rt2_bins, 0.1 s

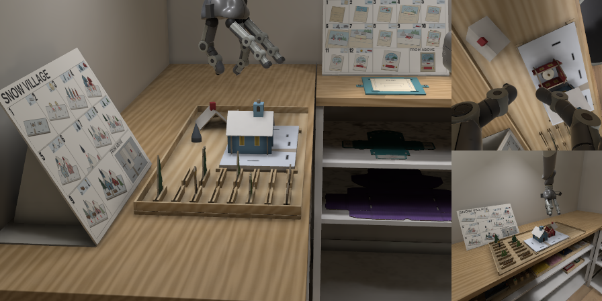R 640 -183 185, -7 3 -100, -87 49 7, 27, tips 0 -26 176, 30 125 157, 0 24 178, -30 124 157. Base. Camera 524 1552 531, 7 -95 -31, -100 -7 -2

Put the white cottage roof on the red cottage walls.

0 132 119 125 128 128 143 210 128 128 128 128 128 128 128 128 128 128 128 128 128 128 128
